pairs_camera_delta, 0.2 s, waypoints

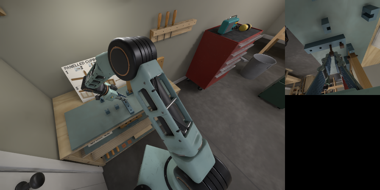R -133 23 735, 47 27 84, -55 -66 52, 13. Base. Camera 1524, 0 -62 -79

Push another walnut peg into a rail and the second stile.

position x=+6 y=-11 z=-14 rotation rx=+0.3 ry=-1.8 rz=+6.3 grip=-13 | base forward=+0 left=+0 turn_left=+0.0
